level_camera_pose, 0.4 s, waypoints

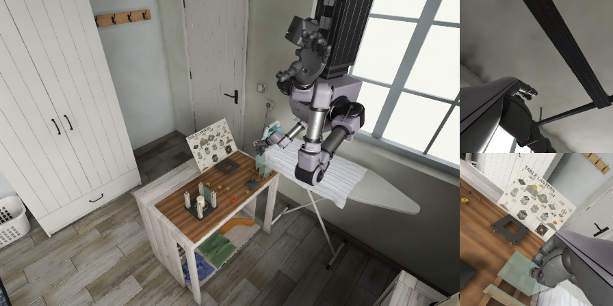R 227 1134 1470, 0 100 0, -73 1 69, 0, tips 15 40 124, 21 52 126, 5 52 125, -12 41 58, -27 39 53. L 168 195 658, -55 -25 -79, -40 91 -1, 96, tips 15 12 123, 26 -105 124, 5 -106 125, -16 -106 122, -40 -102 103. Base. Camera 1322, 0 61 79, 100 0 0
R557783618500600500427501569000t500500500i500500500m500500500r500500500l500500500 L542549414445475421460591499096t500500500i500500500m500500500r500500500l500500500 B500500500

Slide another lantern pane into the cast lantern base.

R557763617501600500427501569000t505532483i498481491m500486492r500501498l500501498
